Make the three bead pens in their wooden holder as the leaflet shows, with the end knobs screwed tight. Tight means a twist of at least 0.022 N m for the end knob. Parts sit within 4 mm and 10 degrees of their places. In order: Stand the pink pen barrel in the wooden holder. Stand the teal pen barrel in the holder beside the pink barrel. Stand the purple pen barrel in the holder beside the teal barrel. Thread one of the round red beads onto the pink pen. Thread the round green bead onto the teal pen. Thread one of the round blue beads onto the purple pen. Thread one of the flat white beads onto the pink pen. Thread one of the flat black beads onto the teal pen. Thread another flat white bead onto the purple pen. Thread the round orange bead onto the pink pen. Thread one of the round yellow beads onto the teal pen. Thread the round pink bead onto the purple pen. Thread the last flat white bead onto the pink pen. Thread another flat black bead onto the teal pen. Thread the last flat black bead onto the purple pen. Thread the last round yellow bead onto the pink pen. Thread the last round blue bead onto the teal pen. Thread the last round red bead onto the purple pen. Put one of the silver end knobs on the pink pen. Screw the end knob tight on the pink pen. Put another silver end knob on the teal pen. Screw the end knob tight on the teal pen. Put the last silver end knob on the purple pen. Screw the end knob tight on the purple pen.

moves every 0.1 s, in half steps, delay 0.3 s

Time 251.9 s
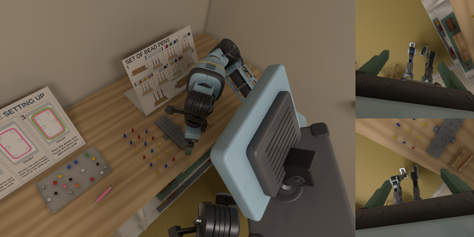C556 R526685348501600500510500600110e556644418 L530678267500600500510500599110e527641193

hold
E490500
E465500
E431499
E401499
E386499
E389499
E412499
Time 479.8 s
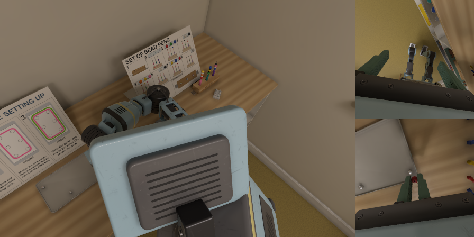C556 R446729342499600500580501560014e495690397 L468678234500600500505500600110e468641159

R572482575498516499500
R569482576500514500500
R569482576500514500500
R571482577500516500500
R571482577501516498500e617454491
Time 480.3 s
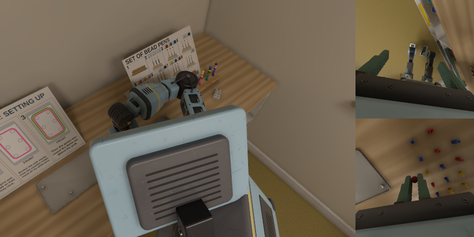C556 R465724363499600500588501547014e523680409 L468678234500600500505500600110e468641159

R569482576501514498500e612458481
R569482576500514500500e603462471
R571482577500516500500e596466465
R572482575500516500500e591472461
R570482574500516500500e577480461
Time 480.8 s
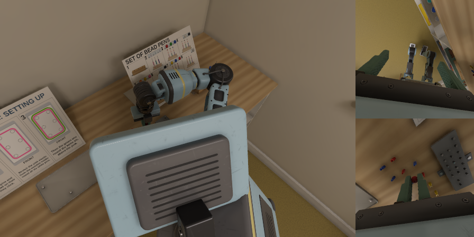C556 R486719386500600500594500533014e561664407 L468678233500600500505500600110e468641159

R569482576501514498500
R571482577501514498500
R571482577500516500500
R569482576500516500500e544496469
R570482574501514498500e534500474
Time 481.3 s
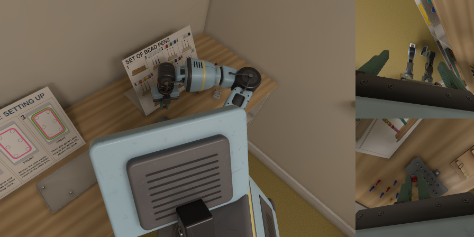C556 R504714405500600500598500521014e579659398 L468678233500600500505500600110e468641159

R569482576503514499500e527498477
R571482577502516501500e522494480
R572482575500516500500e515496486
R572482575501514498500e506498494
R569482576501514498500e501498498
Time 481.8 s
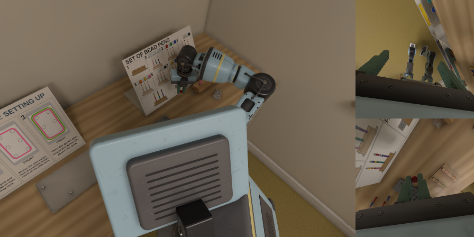C556 R523709426499600500600501507014e591658390 L468678233500600500505500600110e468641159

R569484576501516498500e495496503
R569484576501516498500e492498506
R569482576502514501500
R569482576502514501500
R567482576501516498500
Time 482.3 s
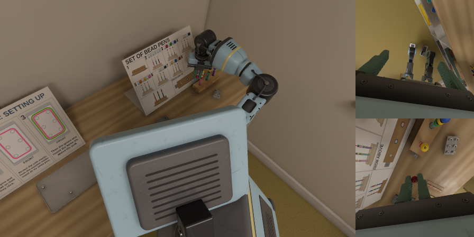C556 R542704447500600499600500492014e592657388 L468678233500600500505500600110e468641159

R565484575501516498500
R561486569503514499500
R555492563503512499500
R538506544501508498500
R521518526501504498500
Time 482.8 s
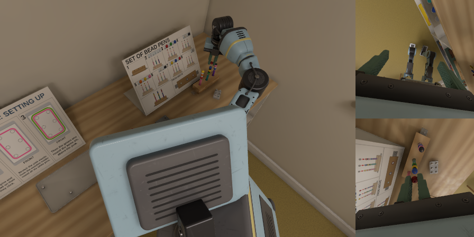C556 R561699468499600499597501478014e585656394 L468678234500600500505500600110e468641159

R508516513
hold
hold
hold
R498504499
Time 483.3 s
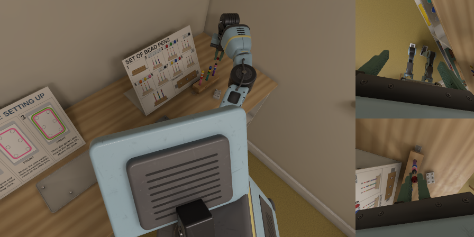C556 R569701476500600500596500473014e575657400 L468678234500600500505500600110e468641159

R498508499
R500508500
R500508500
R500508500
R500508500
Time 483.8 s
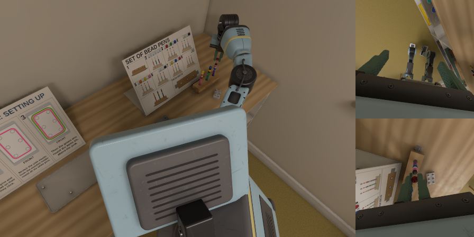C556 R568702476500600500596500473014e576658400 L468678234500600500505500600110e468641159

R500508500
R500506500
hold
hold
R500510500
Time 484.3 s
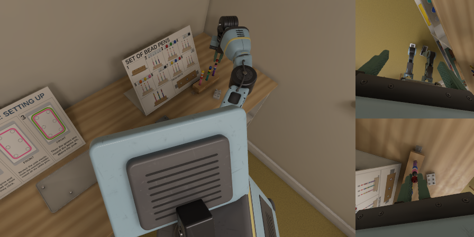C556 R568704476500600500596500473014e576659400 L468678234500600500505500600110e468641159

R502518501
R501518503
R501514503
R500510500
hold
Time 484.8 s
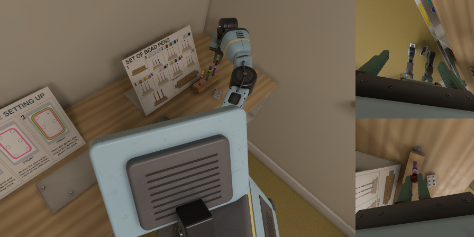C556 R569707476500600500596500473014e577660400 L468678234500600500505500600110e468641159

hold
hold
R499500502500502500511
hold
hold
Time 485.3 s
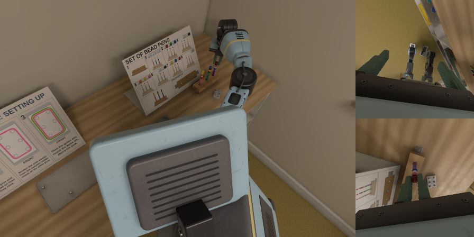C556 R569708476500600500596500473014e577660400 L468678233500600500505500600110e468641159

hold
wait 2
R500476500
R497454495
R477462475500498500500e522486484
R456482455500496500500
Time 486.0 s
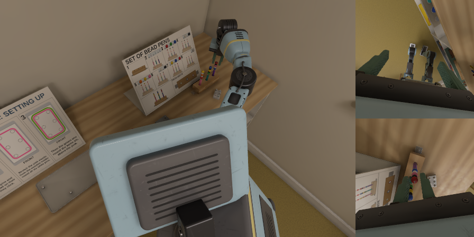C556 R569708476500600500596500472025e576660400 L468678234500600500505500600110e468641159

R444498441500496500500
R433508429500496500500
R425514422499496502500
R424516419497496501500e531504477
R424516419497496501500e523506482
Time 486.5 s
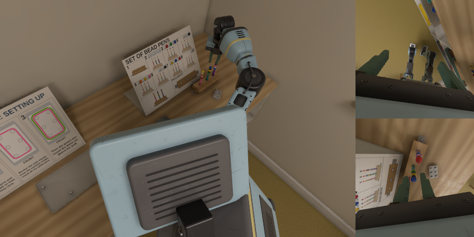C556 R561701468500600501597500474025e584657395 L468678234500600500505500600110e468641159

R423514421499494502500e511502491
R423514421499494502500e506500494
R422516419497496501500e500500500
R422516419498496499500e494500506
R421516421498494499500e487502513
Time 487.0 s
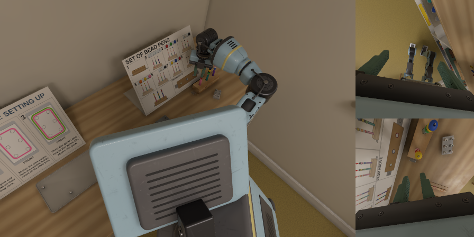C556 R538705444500600501598500479025e592656388 L468678234500600500505500600110e468641159

R423516421
R423514421499496502500
R423514421499494502500
R423514421e457508532
R423514421499496502497e450512536
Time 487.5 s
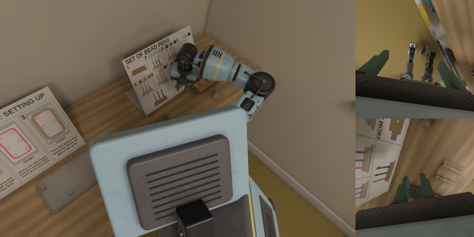C556 R520709424501600500598499483025e589656390 L468678234500600500505500600110e468641159

R423516421500494500497e438514540
R423516421498494499500
R423514423497496501500
R425514422499496502500
R425514422500494500500
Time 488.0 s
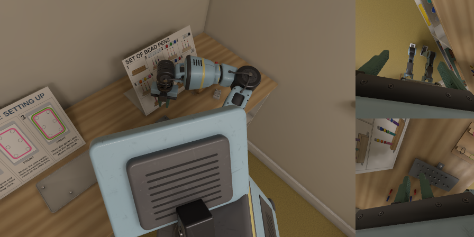C556 R499713402500600501599500487022e576658399 L468678234500600500505500600110e468641159

R425514422500494500500
R423514421
R423516421499496502500
R423516421500494500500
R425514422500494500500e376558485
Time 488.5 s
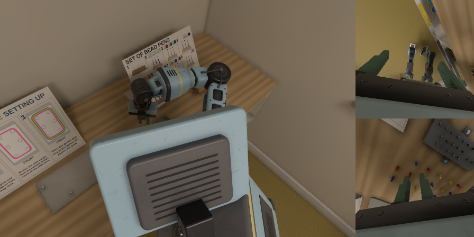C556 R476717379500600500600500492022e543670410 L468678234500600500505500600110e468641159

R425514422500494500500e379550472
R425514422e386544463
R426516420499496502500e390538452
R423514421499494502500e399522449
R423514421500494500500e406502447
